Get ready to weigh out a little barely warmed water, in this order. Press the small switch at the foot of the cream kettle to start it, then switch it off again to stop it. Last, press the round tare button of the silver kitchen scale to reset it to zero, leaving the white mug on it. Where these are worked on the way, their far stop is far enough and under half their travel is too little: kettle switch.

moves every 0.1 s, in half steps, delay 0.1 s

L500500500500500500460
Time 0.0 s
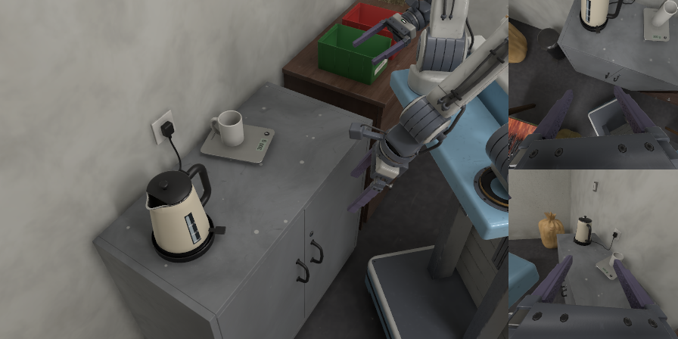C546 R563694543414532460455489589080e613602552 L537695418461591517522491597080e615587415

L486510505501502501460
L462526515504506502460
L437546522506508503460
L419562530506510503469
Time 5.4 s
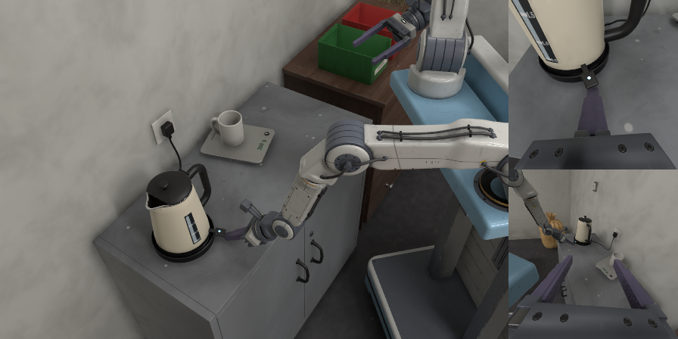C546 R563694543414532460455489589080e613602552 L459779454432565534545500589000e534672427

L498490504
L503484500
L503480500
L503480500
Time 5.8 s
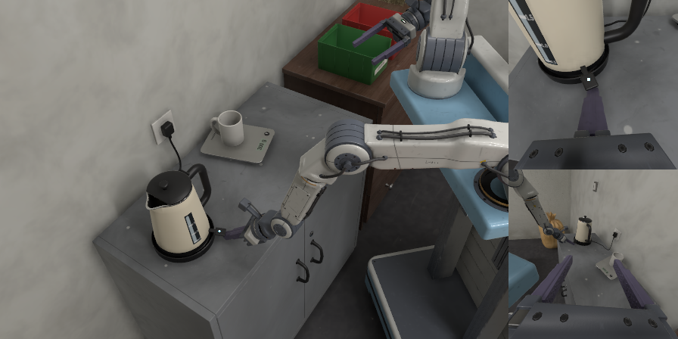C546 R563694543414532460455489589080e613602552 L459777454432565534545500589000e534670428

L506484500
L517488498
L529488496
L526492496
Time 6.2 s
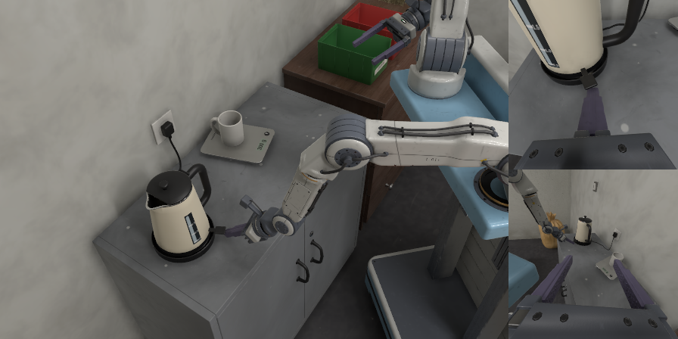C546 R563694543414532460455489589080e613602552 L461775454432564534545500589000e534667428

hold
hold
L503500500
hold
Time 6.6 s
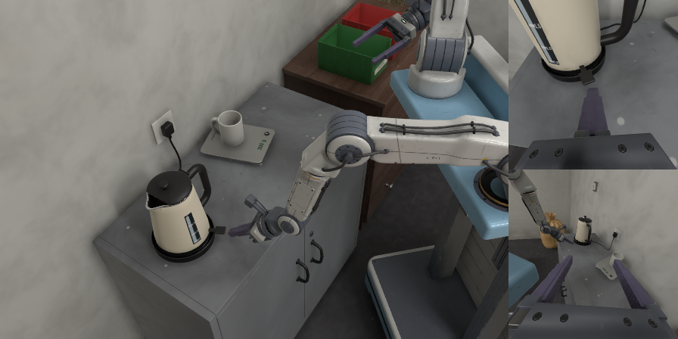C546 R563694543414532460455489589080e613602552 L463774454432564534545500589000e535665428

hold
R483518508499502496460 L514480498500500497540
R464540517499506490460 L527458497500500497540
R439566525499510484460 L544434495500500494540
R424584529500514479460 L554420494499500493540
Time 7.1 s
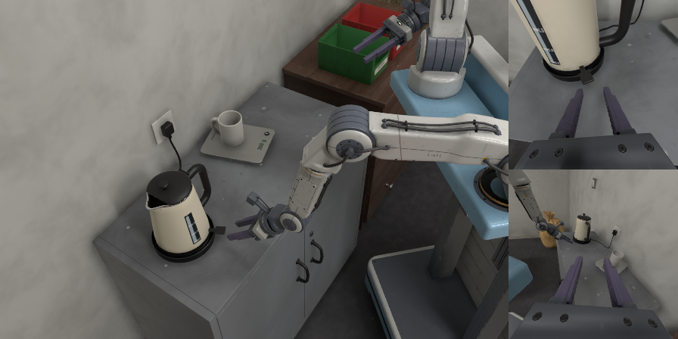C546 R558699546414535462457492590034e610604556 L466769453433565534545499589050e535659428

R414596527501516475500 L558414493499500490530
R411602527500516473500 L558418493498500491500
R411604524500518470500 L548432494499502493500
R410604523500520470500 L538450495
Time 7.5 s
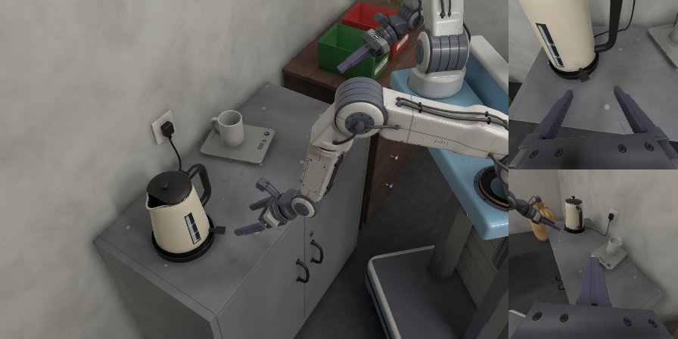C546 R544714550417547469463498593000e597611564 L476756452436569534545498589080e539642427

R410606520501520469500 L521470497499500496500
R410606520503520470500 L511486498500500497500
R411606518504522469500
R411606518506522471500
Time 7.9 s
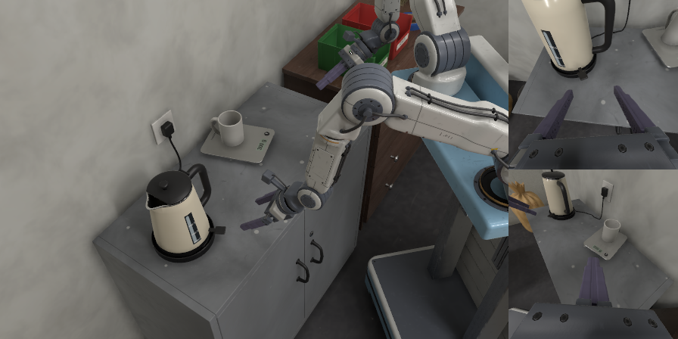C546 R529731553423560477473502596000e578620567 L478752452437570534545497589080e541638427

R411606516506522471500
R411606516506522471500
R413606514506524471500
R414604513507524472500
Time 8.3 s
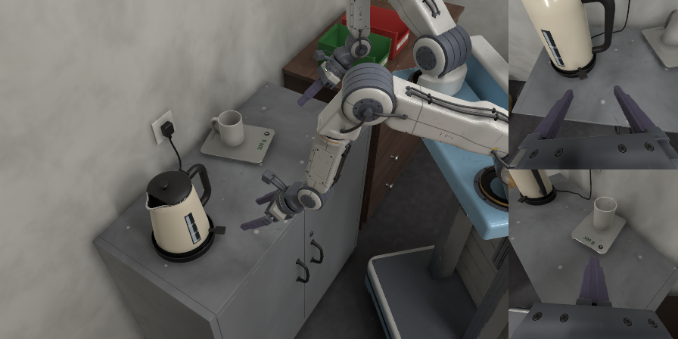C546 R515749556432573488486503599000e558629563 L478752452437570534545497589080e541638427

R419600509507524475500
R425590506507522478500
R442568504505518482500
R460546501503512489500
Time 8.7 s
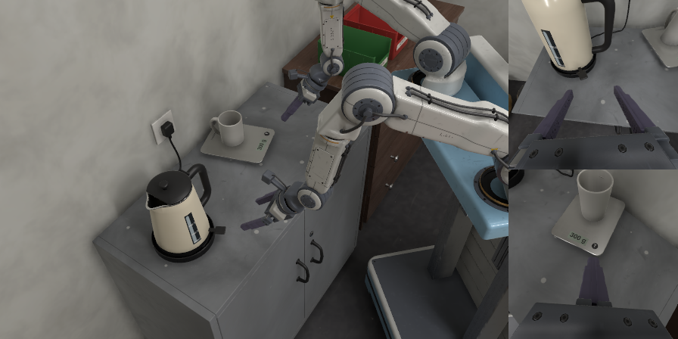C546 R502764557442581498498501600000e544639555 L478752452437570534545497589080e541638427

R479526500502508493500
R490514501
hold
hold
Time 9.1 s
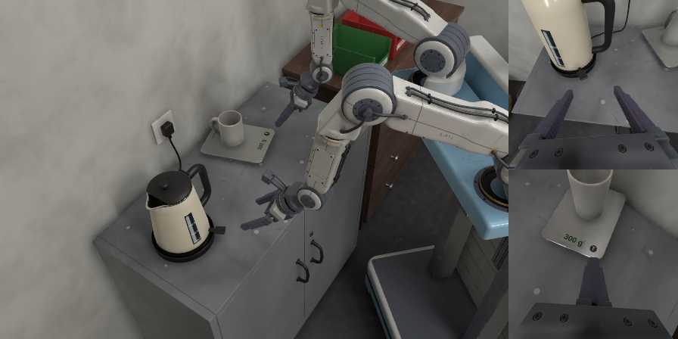C546 R500767557444583500501500600000e541641553 L478752452437570534545497589080e541638427

hold
R475510499
R450520499
R438532500
R443538500
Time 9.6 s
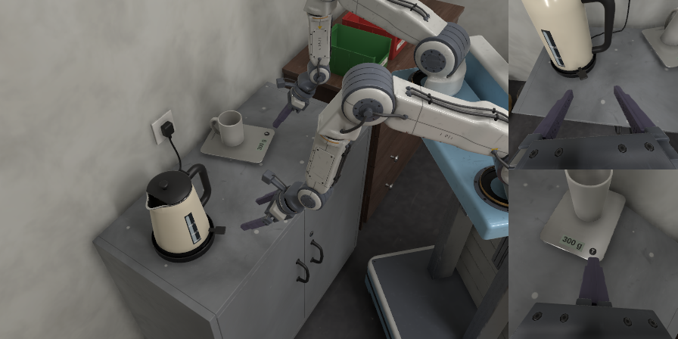C546 R495769557444583500501500600000e538644551 L478752452437570534545497589080e541638427

R462536500
R477532499501500501500
R492524500
R497516500
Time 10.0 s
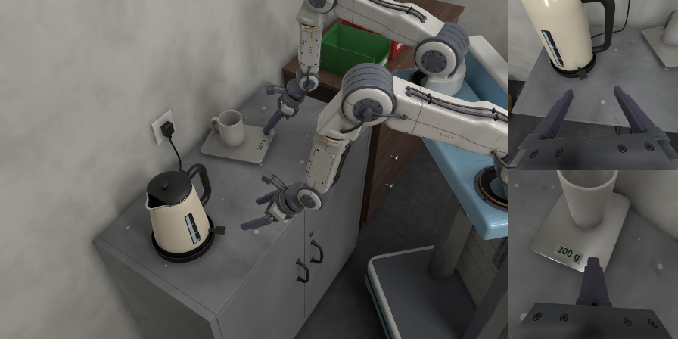C546 R489775557444583501501500600000e535650550 L478752452437570534545497589080e541638427

R497506500
R500500500
R504484499
R508468500
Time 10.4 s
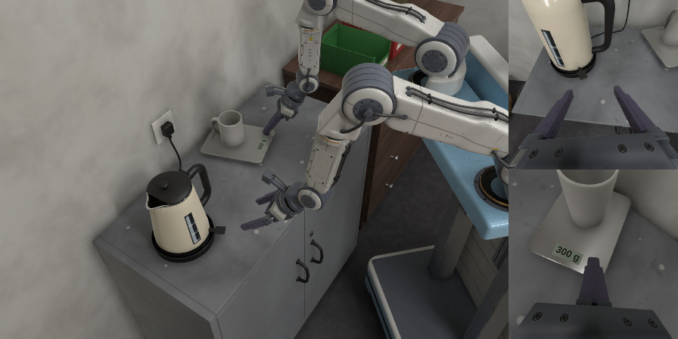C546 R489775557444583501501500600000e535650550 L478752452437570534545497589080e541638427

R510468499 L500498500
hold
hold
hold
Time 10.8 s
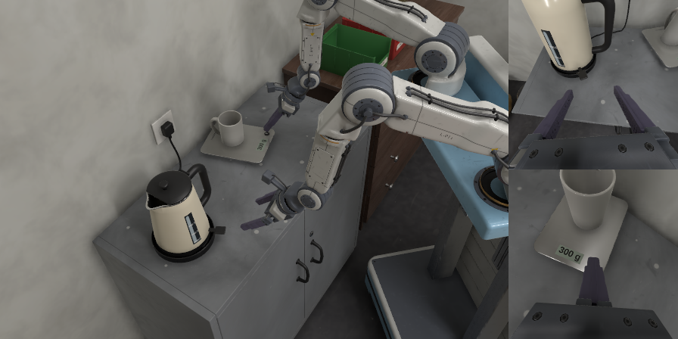C546 R490771557444583501501500600000e536646550 L478752452437570534545497589080e541638427

hold
hold
R513476502500500500540
R527452503500504500540
R542426502499506499540
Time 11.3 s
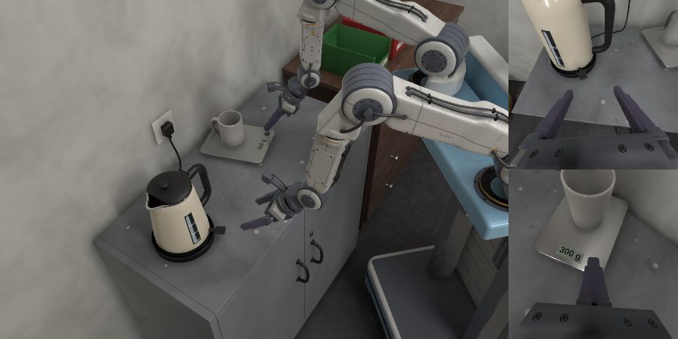C546 R491769557444583501501500600022e538643550 L478752452437570534545497589080e541638427

R554412500499508499540
R558404501499508499533
R557406500500508500500
R548422499500508500500
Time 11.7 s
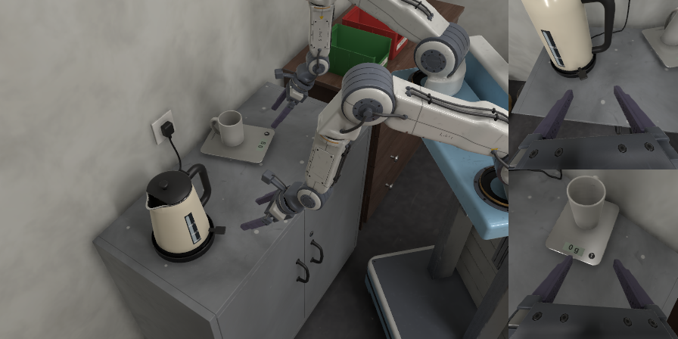C546 R499755558444583503506500600080e545628549 L478752452437570534545497589080e541638427

R537442499
R523466498
hold
hold
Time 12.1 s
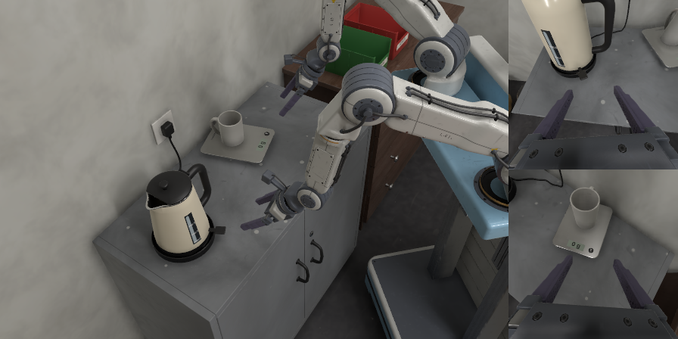C546 R505746558444583505508500600080e550621547 L478752452437570534545497589080e541638427

hold
hold
hold
hold
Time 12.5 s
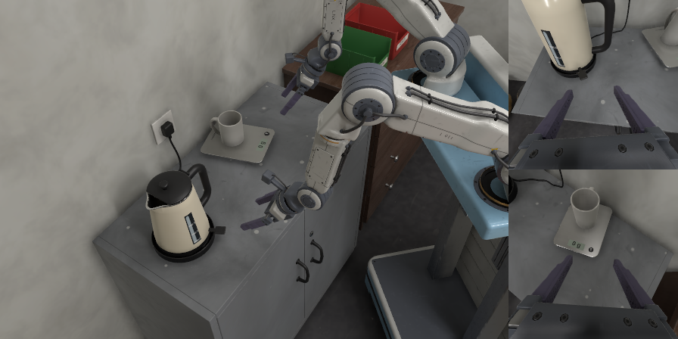C546 R505746558444583505508500600080e550620547 L478752452437570534545497589080e541638427

hold
hold
hold
hold
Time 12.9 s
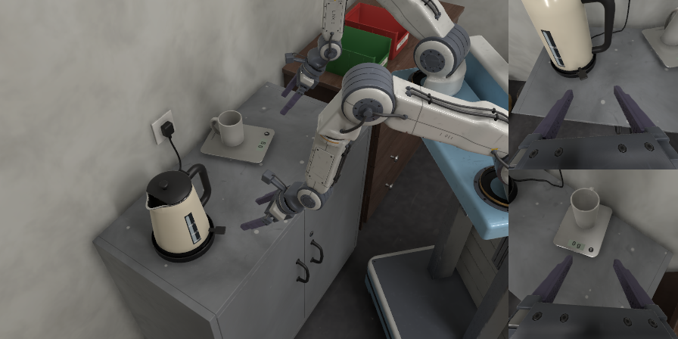C546 R505746558444583505508500600080e550620547 L478752452437570534545497589080e541638427

hold
hold
hold
hold
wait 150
done
